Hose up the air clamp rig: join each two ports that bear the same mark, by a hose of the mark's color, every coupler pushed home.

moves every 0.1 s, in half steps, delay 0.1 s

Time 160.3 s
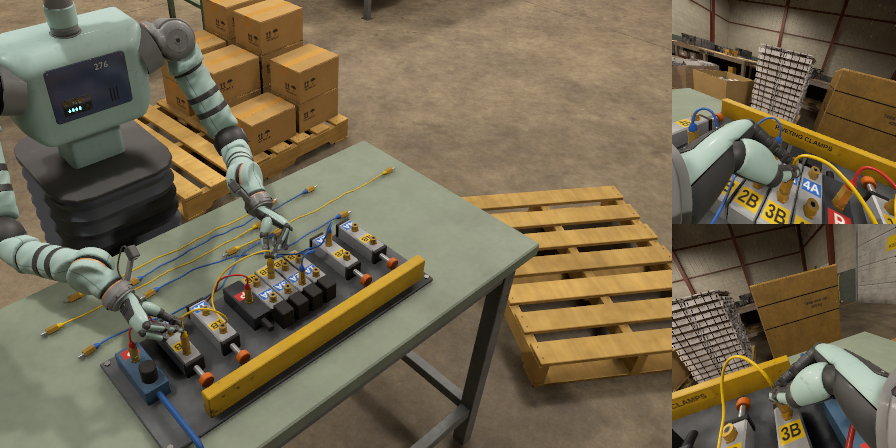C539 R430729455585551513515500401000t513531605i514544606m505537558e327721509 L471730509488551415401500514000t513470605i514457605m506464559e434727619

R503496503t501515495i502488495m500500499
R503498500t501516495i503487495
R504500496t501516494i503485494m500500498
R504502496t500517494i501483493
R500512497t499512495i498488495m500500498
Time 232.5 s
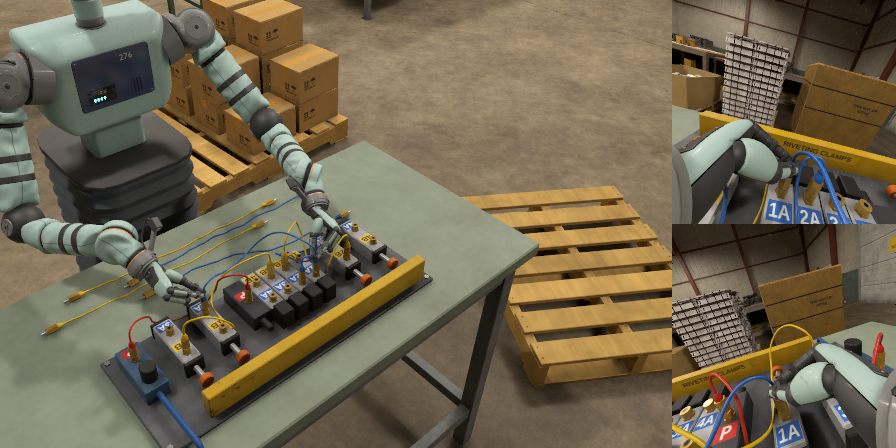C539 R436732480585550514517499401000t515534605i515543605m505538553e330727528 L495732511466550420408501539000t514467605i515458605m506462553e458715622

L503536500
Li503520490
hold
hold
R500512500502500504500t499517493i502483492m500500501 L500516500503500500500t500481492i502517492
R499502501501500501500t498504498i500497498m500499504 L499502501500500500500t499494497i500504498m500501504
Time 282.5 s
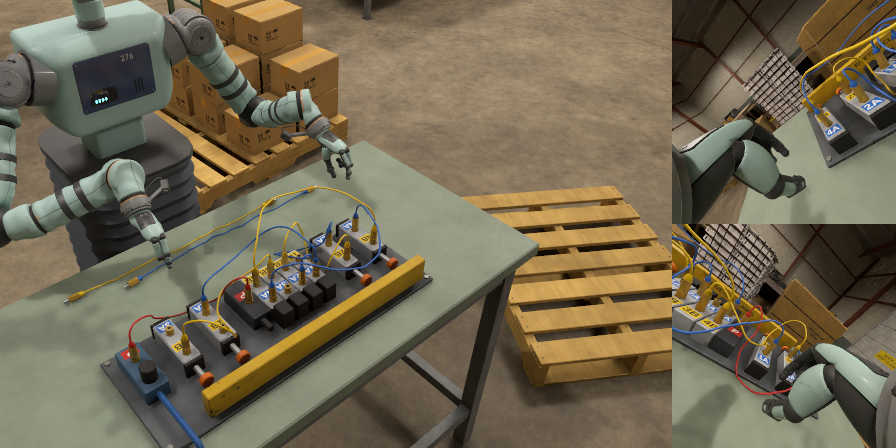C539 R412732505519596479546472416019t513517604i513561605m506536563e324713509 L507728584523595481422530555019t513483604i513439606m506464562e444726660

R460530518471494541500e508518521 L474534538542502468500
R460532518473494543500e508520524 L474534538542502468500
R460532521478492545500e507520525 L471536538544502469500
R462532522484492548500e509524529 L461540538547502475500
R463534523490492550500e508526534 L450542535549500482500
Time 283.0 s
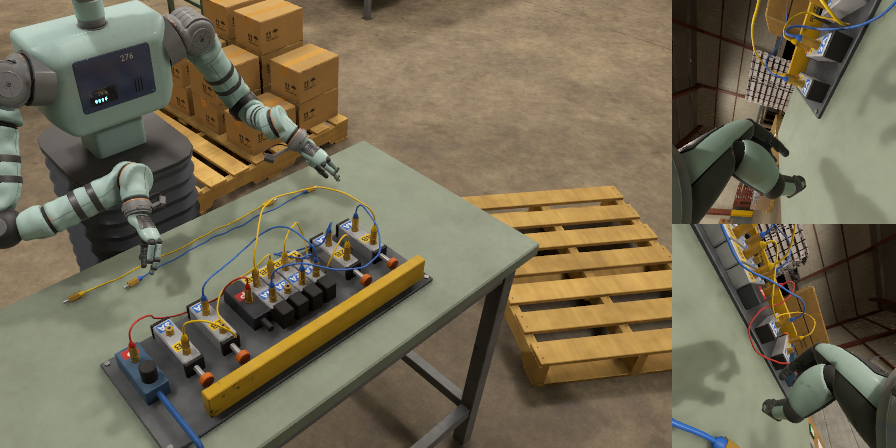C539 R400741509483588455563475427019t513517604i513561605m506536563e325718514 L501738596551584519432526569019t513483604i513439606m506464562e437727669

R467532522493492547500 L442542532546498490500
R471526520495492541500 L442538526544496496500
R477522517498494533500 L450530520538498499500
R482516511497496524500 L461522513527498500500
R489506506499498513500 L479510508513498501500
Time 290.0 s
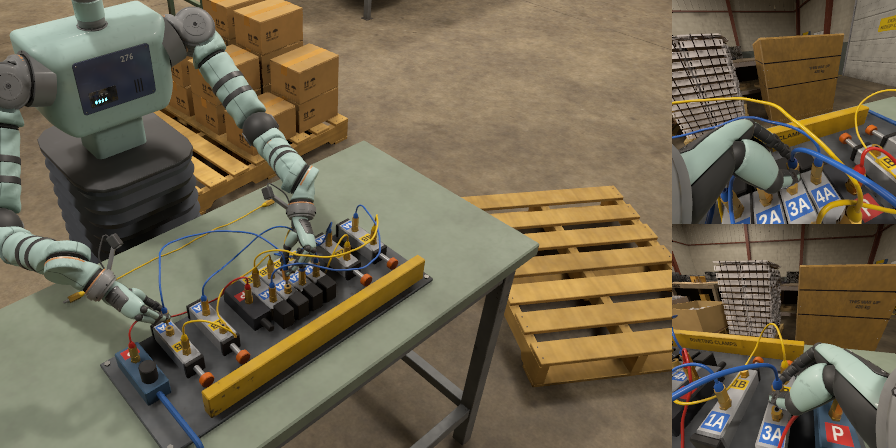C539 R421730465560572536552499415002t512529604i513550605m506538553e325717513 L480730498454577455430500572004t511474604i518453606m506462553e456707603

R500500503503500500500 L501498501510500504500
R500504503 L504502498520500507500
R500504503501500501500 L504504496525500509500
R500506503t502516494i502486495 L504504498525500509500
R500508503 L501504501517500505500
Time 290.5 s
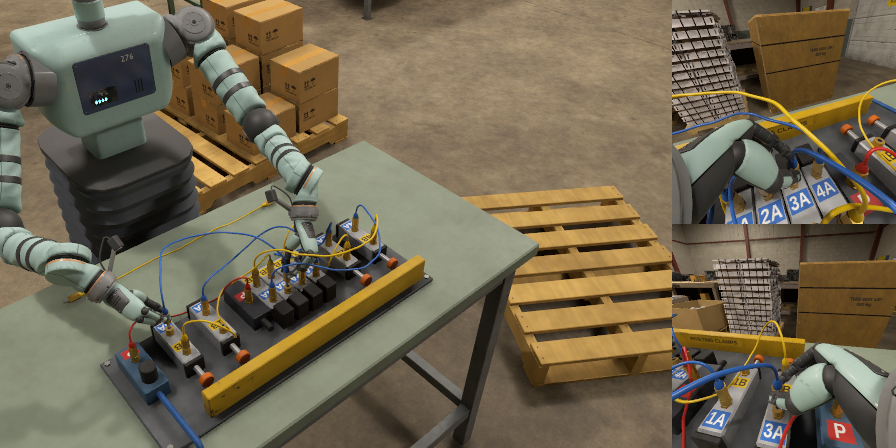C539 R421731465559571537553501415002t512529604i513550605m506538553e325717513 L481732497449580467431486571004t511474604i518453606m506462553e457701598

R499510504 L500508503
R499504504500500500500
R499500504 L499500504
hold
hold
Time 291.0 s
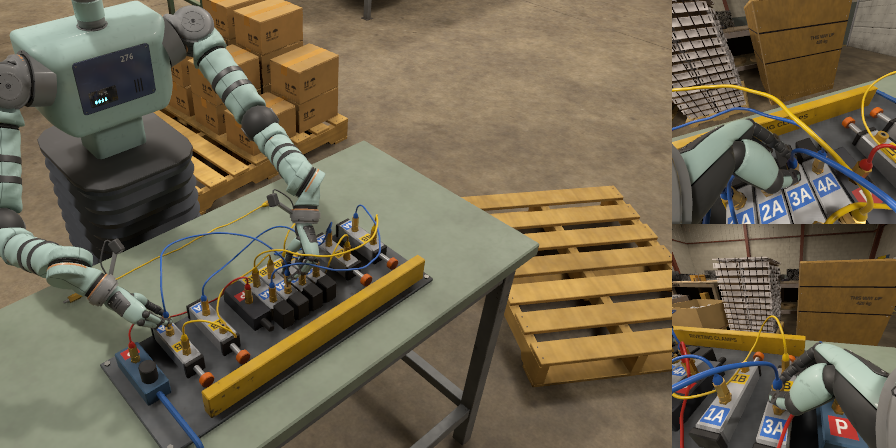C539 R421734466559571538552501415002t512529604i513551605m506538553e325718513 L481734497448581471431481570004t511474604i518453606m506462553e457698594

hold
R501500501503494503500t502518493i503483493 L499500501501506501500t503480493i499519491
R501502501506486505500t503521492i504480492 L500502500501514501500t504477491i500522489
R501506501504484504500t503521491i504480491 L500506500501516501500
R501510501501488501500 L499510501500512500500
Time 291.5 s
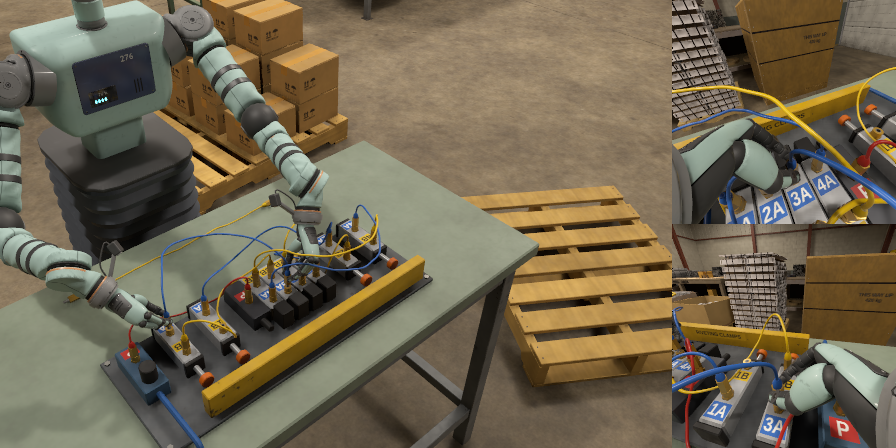C539 R421734466555571543558504419002t513529604i513550605m506538553e326716512 L481734497446580475436480574004t511474604i515454605m506462553e457695593

R500508503499504501500t502521491i504480491 L499510504501496499500t504476491
R497508506499522501500 L497508506501478499500
R498504509500530500500 L496506507500470500500
R499504507500528500500 L496506507500472500500
R500506503500506500500 L499508504501494501500
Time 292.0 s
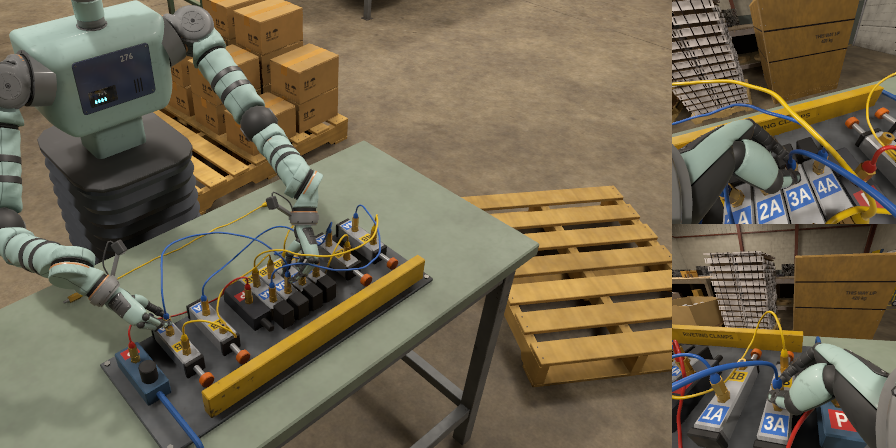C539 R421735466560571535547504412002t513529604i513550605m506538553e325718514 L481735497450580468427481566004t511475604i514454605m506462553e457698594

R501506501501482501500 L499508501501516501500
R503504500501484501500 L500506500500516500500
R500502500 L499504501t502476490
L499504504503502500500
hold
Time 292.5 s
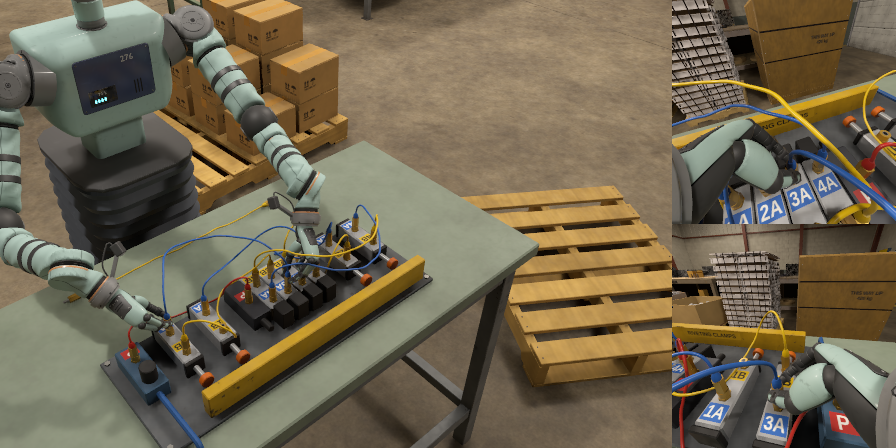C539 R421735466558571539552504415002t514529604i513550604m506538553e326717512 L481735497448580471431481570004t511475605i514455605m506462553e457697594

L497504503
hold
hold
Rt500521491i503481492 Lt502477491
R500500503t500510497i502491497 L499502504500500500500t501488497i502510496
R500496503t500499500i499500500 L499498504t500501500i500499500
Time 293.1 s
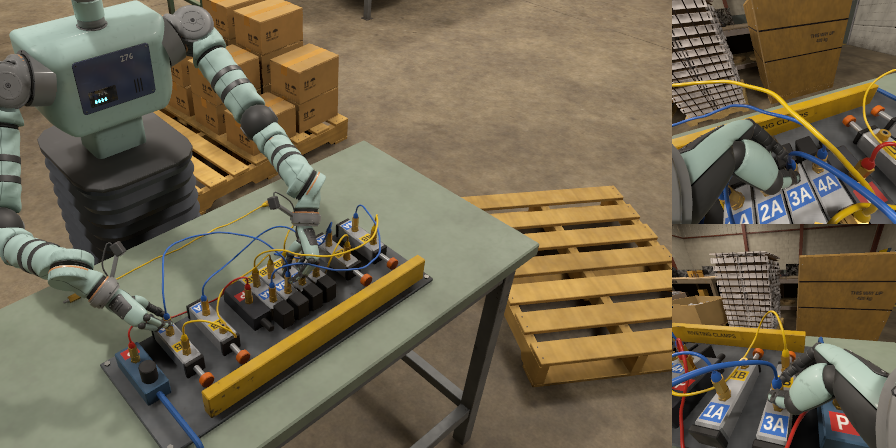C539 R421735466558571539552504415002t514529604i515550605m506538553e325717512 L481735497448580472431480570004t510475604i514455605m506462553e457697593

Ri495501500
Rt500498500i498501500 L499498501t500501500i499499500
R499494501i499502500 Lt500501500i499498500
R497490503500500497500t500499500 L499492504496500502500t500503500i499497500
R497480503506500484500i499502499 L498482509474498509500t501504499i500496499
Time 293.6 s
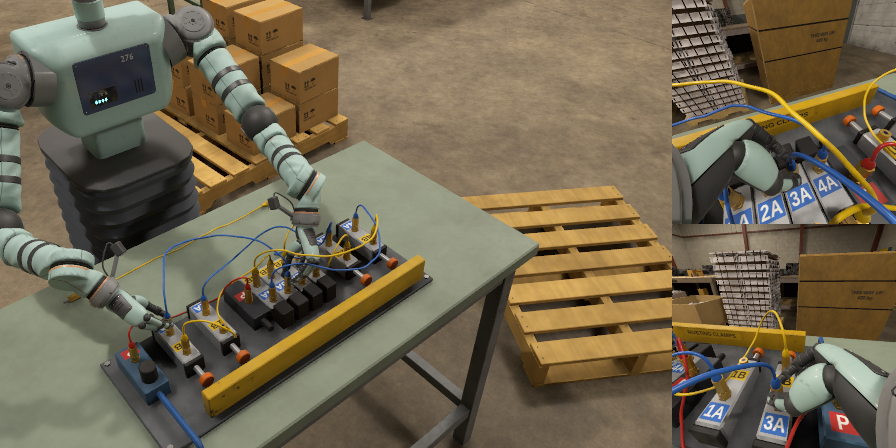C539 R421735466558572539552505415006t513526604i514552605m506538553e325717512 L481735497448580472431480570008t510478605i514452605m506462553e457697594

R496472502511500472500 L498474514453496517500i500497500
R497476503512500468500t500499500i499499500 L499476516446494519500t501500500i500496500m500501502
R497482503511500472500t500498500i500500501m500499504 L501484511450494517500t501497500i499496500m500500504e486540536
R499488501506500484500i500500501m500500505 L500490506471496512500t501496500i499497500m500502505e494518519
Ri500501500m500499504 L500494503490498505500t502497500m499500506e499504504
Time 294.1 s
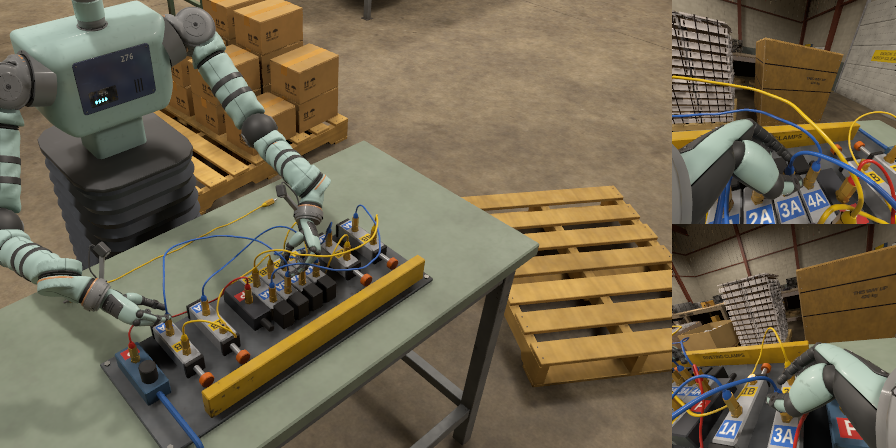C539 R421730466572554545553501415007t513525604i513554605m506537553e323719515 L481730498441557444430498572012t511480604i513447605m506463554e455709604

L499498501496500502500m499500505
Rt500499500m500498504 Lm499499505
Ri500501500 Lm500500503
Lm500499504
Rm499500502
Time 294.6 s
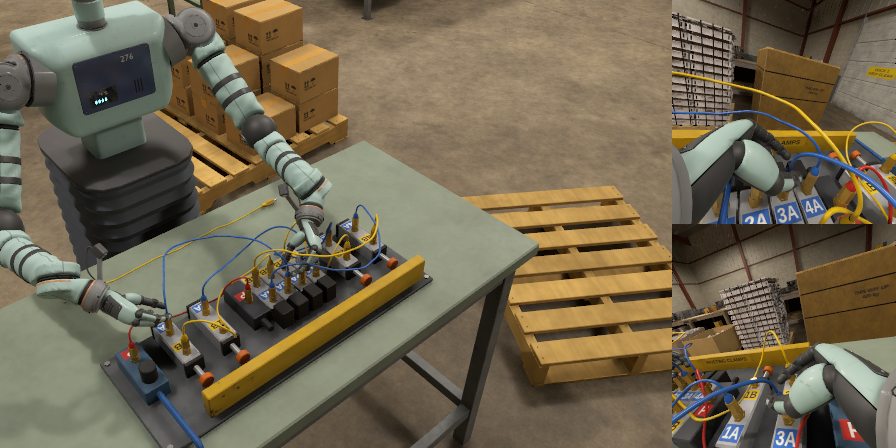C539 R421729466573552545553500415008t513524604i513555605m506535560e324719515 L481730498440553441430500571010t513477604i513445605m505464561e455710605

Rm499501501
hold
R500496503m500501501
Rm500501501
hold
Lm500500499
hold
R500498503t500504500i500496500 Lt500496500i500504500
R500498506 L500496503497500503500
Rt500504500i500496500
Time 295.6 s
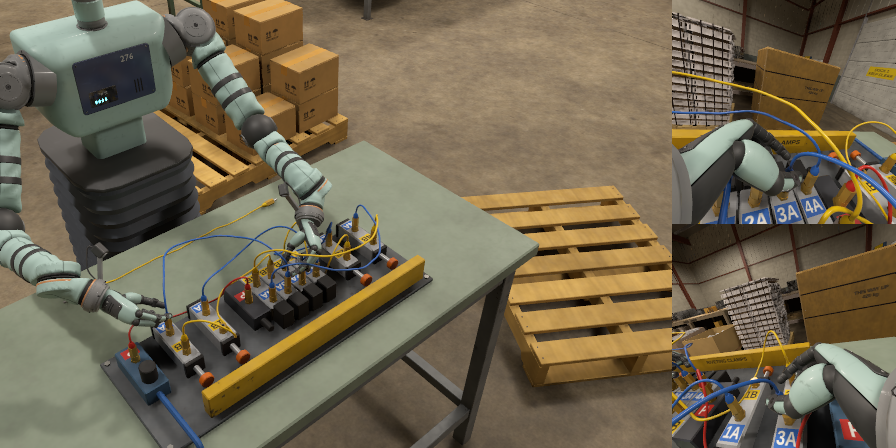C539 R421729466573552545553500415009t513524604i513555605m505536562e324719516 L481730498440553441430500571010t513477604i513446605m505463563e455710605

Rt499504500i500495500 Lt500497500i501504500
Rt499504500 Lt500497500i501504500
Rt500504500i501495500 Lt500497500
Rt500504500i500495500 Lt500497500i500504500
Rt500504500i500495500 Lt500497500i500504500
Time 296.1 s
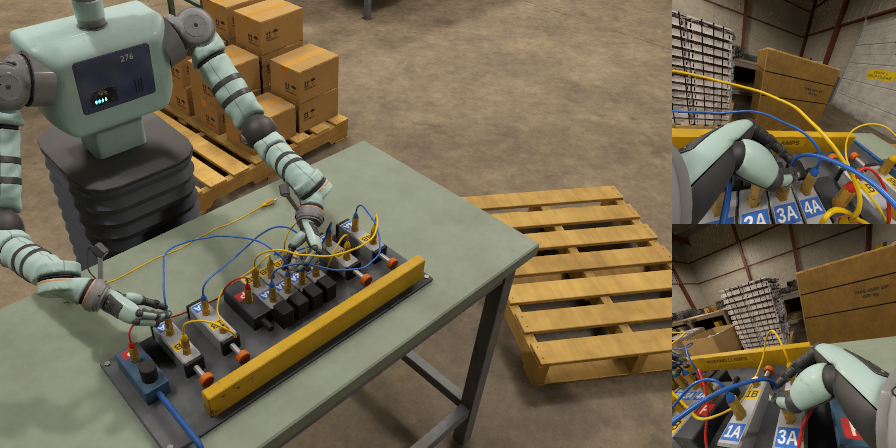C539 R421729466573552545553500415000t512530604i513548605m505536562e323719516 L481729498439552440430500571001t513471604i514452605m505463563e455710605

Rt500504500i501495499 L499498501t500497500i500504500
R500498500t500505500i501494499 L499502501t500496500i501504500
R499500499t500506500i501494499 L499504501i501505499
R499502499t500505500 L497504500t500496500i501505499
R499510499t500505499i501495499 L497506497t499495500i501506498
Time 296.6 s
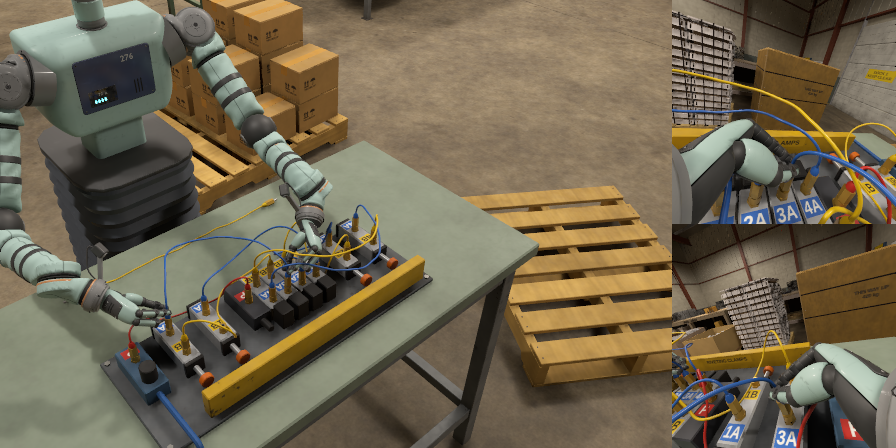C539 R421729466573551545553500415000t513533606i514546606m505536562e324719516 L481730498439552440430500571000t514469605i514455606m505463563e455710605

R500520500t500512496i502489496m500500499 L498506496t499495498
R500526500t500518493i503483493m500500497 L501506496t500488495i502513495m500500498
R499532499t500522490i503479490 Lt501481492i503519491m500500497
R498532496t499520491m500500497 L503506497
R499526499500500503500t498518492i503481492m500500497 L501506496t500487496i501513495m500500497
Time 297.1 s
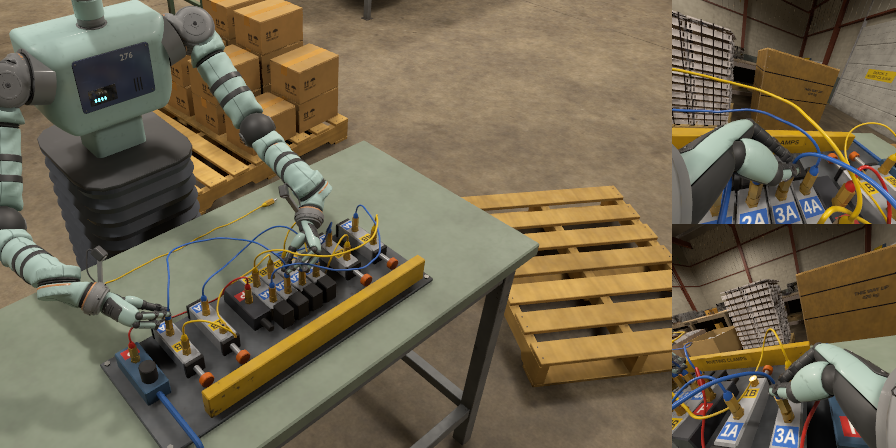C539 R421731466574551545553499415000t517536605i514544606m505536560e324720516 L480730498439552440430500571000t514468605i516458605m505463561e454709604

Ri503481491 Lt500488496i501511496
Rt497520491i503480490m500500497 Lt500487495i502513495m500500497
Ri503480491 Lt501485494i503514494
Rm500500497 Lt500483494i502515493m500500497
Lt500482494i501515493
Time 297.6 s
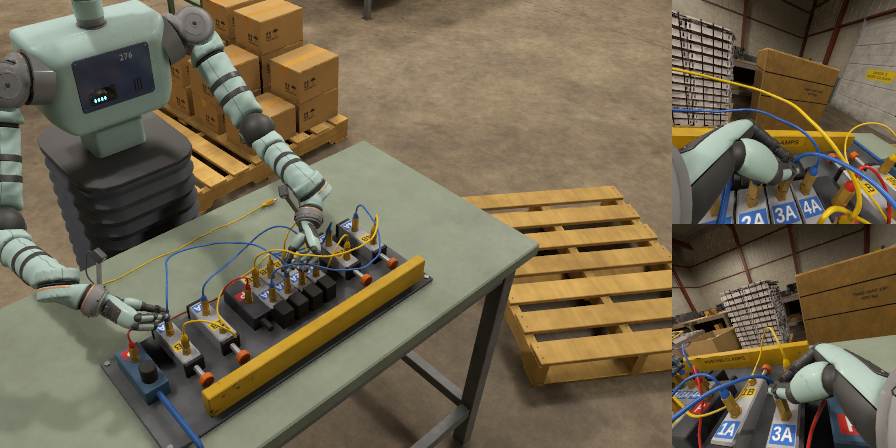C539 R420732465574550544552498415000t518535605i515543606m505536556e324720516 L480730498439552440430500571000t515467605i517460605m505463557e454709603

Lt500482493i502516492m500500498
R501524501m500501499 Lt501481492i503517491m500500498
Lt501481492i503518491
Rm500501499 Lt501479491i503520490m500499498
L504506496i504521489
